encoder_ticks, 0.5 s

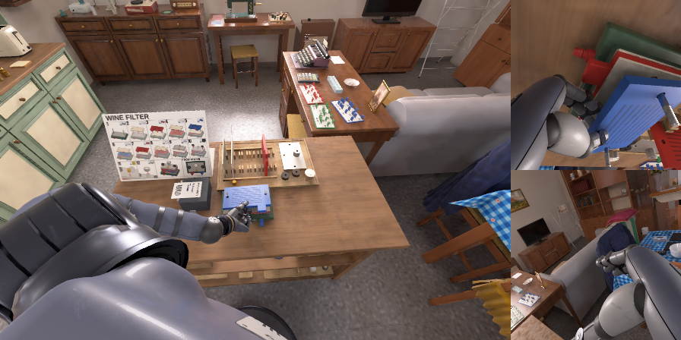R joints -10 46 64 126 82 -75 52, 408 -451 566, 61 63 -48, 78 -59 22, 96, tips 15 -12 123, 21 106 124, 4 106 125, -13 107 122, -28 104 102. L joints -1 58 -57 112 -23 -44 -80, 413 292 92, 99 8 -15, 13 19 97, 8, tips 15 -35 124, 24 -58 126, 4 -59 126, -10 -43 56, -22 -42 51. Torso joints 896. Base. Head 35 51. Camera 113 44 782, 52 36 -78, 57 -82 0
1933,2575,2775,3479,2985,1198,2639,96,15,-12,123,21,106,124,4,106,125,-13,107,122,-28,104,102,2035,2704,1403,3321,1790,1546,1134,8,15,-35,124,24,-58,126,4,-59,126,-10,-43,56,-22,-42,51,896,0,0,2048,2442,2626

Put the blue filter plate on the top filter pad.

1933,2575,2775,3479,2985,1199,2639,96,15,-12,123,21,106,124,4,106,125,-13,107,122,-28,104,102,2033,2704,1403,3322,1788,1545,1136,16,15,-32,124,24,-61,126,4,-63,126,-10,-43,56,-21,-42,51,896,0,0,2048,2442,2626
